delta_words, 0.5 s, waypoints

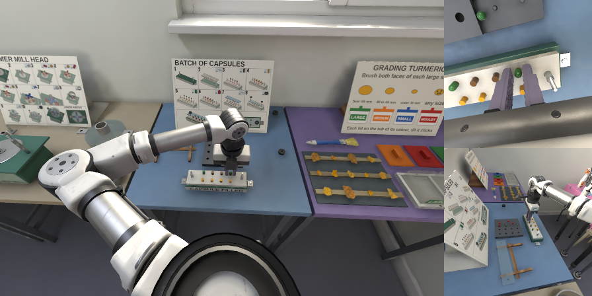R 30 549 361, 0 100 0, 100 0 -5, 15. Base. Camera 601, 0 76 65, 100 0 0

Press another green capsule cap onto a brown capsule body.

R left 3 up 35 away 28 ccw 17
